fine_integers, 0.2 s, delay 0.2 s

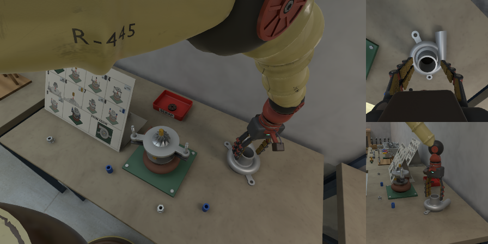R 482 -587 79, 0 0 -100, 20 -98 0, 80. Base. Camera 115 -308 672, 63 -4 -78, 5 -99 9
48182,-58672,7934,31244,3207,4,8043,0,0,0

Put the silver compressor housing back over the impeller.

48193,-58678,7545,31218,3205,-1,4043,15,-16,0
